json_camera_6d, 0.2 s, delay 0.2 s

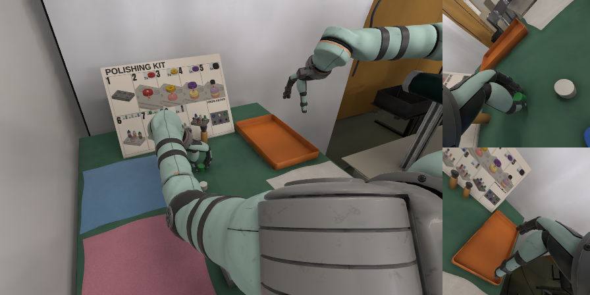R 215 -132 744, 0 82 58, -30 -55 78, 81, tips 13 -10 103, 18 89 104, 3 90 105. L -63 61 807, 0 81 58, -79 35 -49, 14, tips 13 -26 104, 19 -52 105, 3 -54 105. Base. Camera 532, 0 -82 -58
{"right": {"position": [0.215, -0.132, 0.744], "rotation": [-0.954, 0.174, -0.245, -0.300, -0.550, 0.779], "gripper": 0.081, "thumb": [0.013, -0.010, 0.103], "index": [0.018, 0.089, 0.104], "middle": [0.003, 0.090, 0.105]}, "left": {"position": [-0.063, 0.061, 0.807], "rotation": [0.607, 0.464, -0.645, -0.794, 0.354, -0.494], "gripper": 0.014, "thumb": [0.013, -0.026, 0.104], "index": [0.019, -0.052, 0.105], "middle": [0.003, -0.054, 0.105]}, "base": [0.000, 0.000, 0.000]}

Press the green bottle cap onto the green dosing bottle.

{"right": {"position": [0.215, -0.133, 0.744], "rotation": [-0.954, 0.173, -0.245, -0.300, -0.551, 0.779], "gripper": 0.081, "thumb": [0.013, -0.010, 0.103], "index": [0.018, 0.089, 0.104], "middle": [0.003, 0.090, 0.105]}, "left": {"position": [-0.063, 0.061, 0.807], "rotation": [0.607, 0.464, -0.645, -0.794, 0.354, -0.494], "gripper": 0.000, "thumb": [0.015, -0.042, 0.099], "index": [0.017, -0.042, 0.102], "middle": [0.004, -0.046, 0.102]}, "base": [0.000, 0.000, 0.000]}
